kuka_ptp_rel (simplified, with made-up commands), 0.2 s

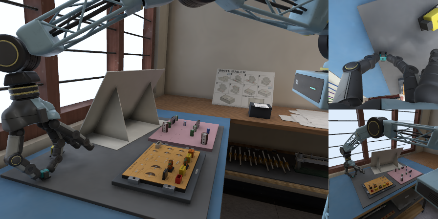R joints -32 74 -4 47 9 69 130, 794 455 43, -18 -2 -98, -22 -97 6, 17, tips 0 -22 175, 30 123 159, 0 18 178, -30 123 158. Torso joints 597. Base. Camera 346 827 330, 33 -92 -23, -94 -35 6

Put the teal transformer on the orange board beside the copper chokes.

GRIP(0.5)
SET_thumb({thumb_x 0.0, thumb_y 4.1, thumb_z -1.1})
SET_index({index_x 0.0, index_y -4.8, index_z 3.5})
SET_middle({middle_x 0.0, middle_y -4.9, middle_z -1.9})
SET_ring({ring_x 0.0, ring_y -4.4, ring_z 2.1})
